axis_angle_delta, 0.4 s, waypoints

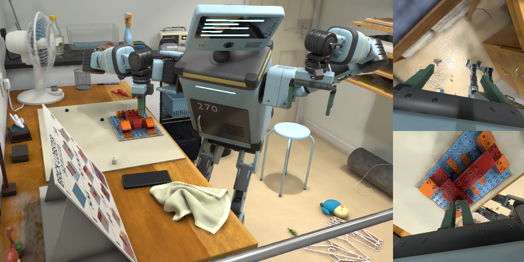R 342 -237 87, 0 0 -100, -95 -30 0, 14. L 333 385 227, 0 0 -100, 0 -100 0, 110. Base. Camera 1498 499 645, -83 -36 -42, -41 91 5

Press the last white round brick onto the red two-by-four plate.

right position: 0.0 0.0 0.4; rotation: 0.90 -0.03 0.42 0.2; gripper: 2.9
left position: 0.0 0.0 0.1
base: 0.0 0.0 0.0
